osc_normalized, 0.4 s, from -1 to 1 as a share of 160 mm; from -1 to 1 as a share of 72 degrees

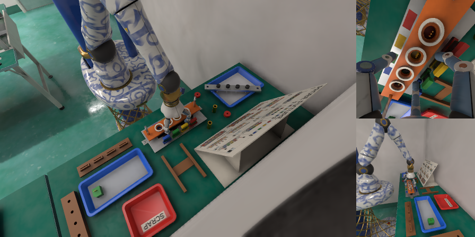R 406 109 49, -1 0 -100, 100 0 -1, 92, tips 0 -54 147, 47 27 147, -47 27 147. Base. Camera 746 -61 678, -46 26 -85, 56 82 -5

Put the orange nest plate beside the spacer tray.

[0.000, 0.000, -0.007, 0.000, 0.000, 0.000, -0.12, 0.000, 0.058, 0.000, -0.046, -0.026, 0.000, 0.045, -0.027, 0.000, 0.000, 0.000, 0.000]
